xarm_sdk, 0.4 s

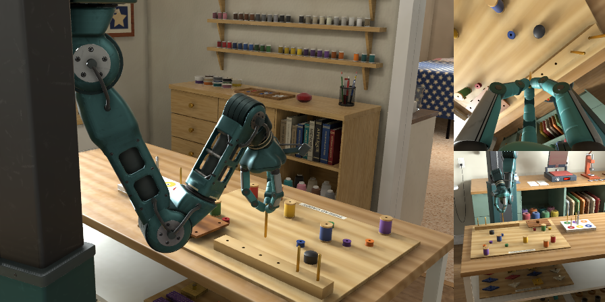R 381 -222 978, 11 -7 -99, -99 2 -12, 0, tips 0 -8 151, 9 5 152, -6 4 151. Base. Camera -633 -582 1404, 88 39 -27, 42 -91 2
arm.set_servo_cartesian([381.4, -222.4, 978.1, -173.3, -4.0, -91.4])
arm.set_gripper_position(0)
arm.move_thumb(0.0, -7.7, 151.3)
arm.move_index(8.9, 5.1, 151.6)
arm.move_middle(-6.1, 3.5, 150.9)
base.move(0.0, 0.0, 0.0)

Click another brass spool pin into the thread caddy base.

arm.set_servo_cartesian([442.2, -154.8, 989.0, -173.4, -3.7, -73.7])
arm.set_gripper_position(21)
arm.move_thumb(0.0, 6.6, 142.8)
arm.move_index(-10.1, -5.9, 137.6)
arm.move_middle(10.9, -5.5, 138.9)
base.move(-0.1, 0.0, 0.0)
